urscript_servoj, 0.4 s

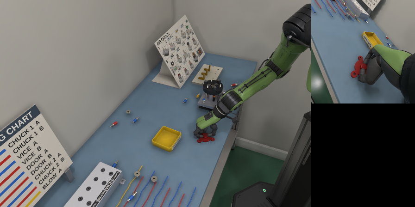R joints -29 26 116 -54 40, 329 -299 3, 0 0 -100, 94 -35 0, 8, tips 18 30 106, 18 63 107, 6 43 71, -10 40 63. Torso joints 838. Base. Camera 811 352 898, -28 -71 -65, -91 42 -7
servoj([-0.5066, 0.4591, 2.0282, -0.9467, 0.6979])
rq_move(233)
set_thumb([0.018, 0.030, 0.106])
set_index([0.018, 0.063, 0.107])
set_middle([0.006, 0.043, 0.071])
set_ring([-0.010, 0.040, 0.063])
set_torso([0.838])
set_base([0.000, 0.000, 0.0000])

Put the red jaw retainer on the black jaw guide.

servoj([-0.5075, 0.4616, 2.0328, -0.9499, 0.7003])
rq_move(244)
set_thumb([0.018, 0.031, 0.105])
set_index([0.018, 0.059, 0.106])
set_middle([0.007, 0.043, 0.066])
set_ring([-0.010, 0.040, 0.058])
set_base([0.000, 0.000, 0.0006])
